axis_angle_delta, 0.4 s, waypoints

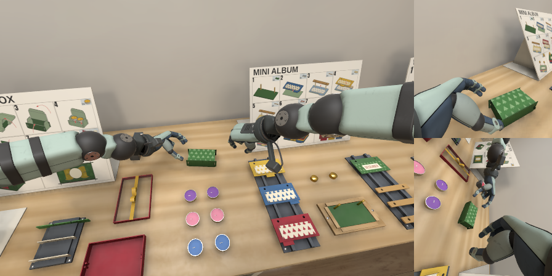R 475 -100 127, 24 -12 -96, 48 88 1, 15, tips 12 21 105, 13 59 106, 5 37 62, -8 34 55. L 527 86 62, -3 -70 -72, -100 4 0, 62, tips 13 -2 105, 20 -77 105, 5 -76 105, -8 -34 55. Base. Head 0 46. Camera 134 0 525, 69 0 -72, 0 -100 0

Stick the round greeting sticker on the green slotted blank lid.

right position: -0.8 -3.4 0.8; rotation: -0.22 -0.93 0.28 4.9; gripper: 1.5; thumb: 0.0 0.1 0.0; index: 0.0 -0.1 0.0; middle: 0.0 0.0 0.0; ring: 0.0 0.0 -0.1
left position: 0.0 1.0 1.0; gripper: 6.2; thumb: 0.0 0.0 0.0; index: 0.0 0.0 0.0; middle: 0.0 0.0 0.0; ring: 0.0 0.0 0.0
base: 0.0 0.0 0.0
